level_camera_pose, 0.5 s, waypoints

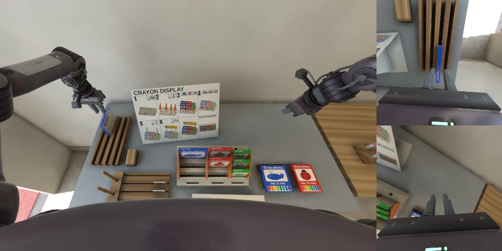R 398 482 384, 0 92 39, 82 -22 52, 18. L -434 598 466, 0 100 0, -100 0 3, 22. Base. Head 0 57. Camera 772, 0 84 54, 100 0 0
R600620346500592539582478552018 L392649367500600500400500503022 B500500500 E500500

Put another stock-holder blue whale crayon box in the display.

L392664367500600500400500502022
